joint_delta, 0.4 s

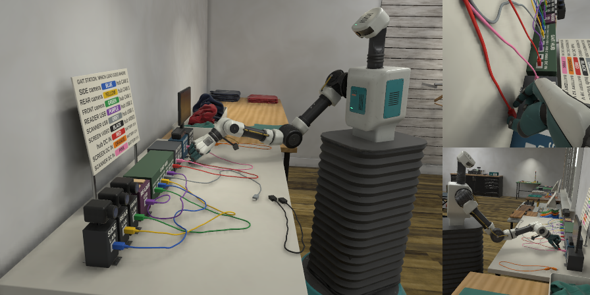R joints 39 11 72 15 -54 -63, 696 -344 813, 46 -48 -75, 72 69 0, 10, tips 15 29 124, 15 64 125, 6 44 74, -10 40 66, -21 39 60. Torso joints 283. Base. Camera 1192 1078 1325, -39 -88 -28, -92 40 2

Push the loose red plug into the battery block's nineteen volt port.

R500500498501501499494t500504500i500496500m500500500r500500500l500500500 B500500500
